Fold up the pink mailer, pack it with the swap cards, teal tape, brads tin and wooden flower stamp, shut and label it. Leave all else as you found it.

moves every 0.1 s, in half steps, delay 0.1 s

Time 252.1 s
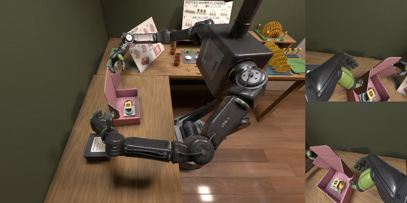C551 R447642428527550418404509474042t515519624i521575625m504575625r488576622l473578609e530627504 L449640345507542591600491497042t515482624i521424625m504424625r487424621l473422609e546623296

R450490434
R475494452
R493496482500500500500
R503498499
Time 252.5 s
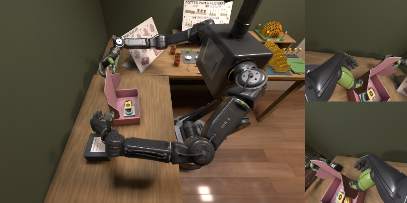C551 R438641418529542414404509472042t515519624i521575625m504575625r488576622l473578609e520628489 L449640345507542591600491497042t515482624i521424625m504424625r487424621l473422609e546623296

hold
hold
hold
R503498499
R503498497
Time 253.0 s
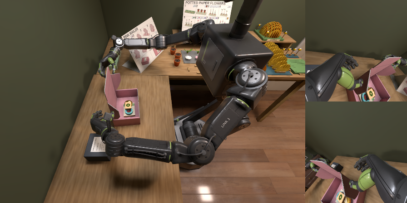C551 R438641418529541414404509472042t515519624i521575625m504575625r488576622l473578609e519628488 L449640345507542591600491497042t515482624i521424625m504424625r487424621l473422609e546623296

hold
hold
hold
R521498487501500503500 L512500518499500502500
R540498474500500504500 L523500536500498504500
